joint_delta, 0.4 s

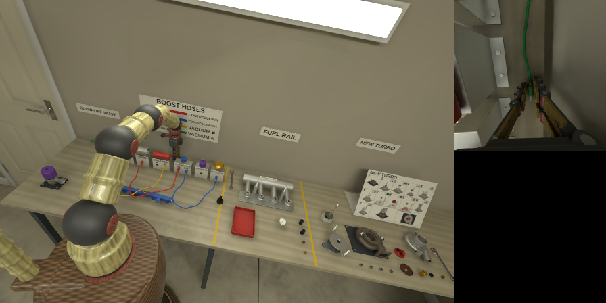R joints 11 55 35 41 0 47 90, 779 -150 873, 4 0 -100, 98 -21 4, 14. Torso joints 371. Base. Camera -298 -264 1867, 75 -16 -64, -9 -98 15

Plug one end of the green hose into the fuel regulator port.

R500471504517501507500486 B500500500
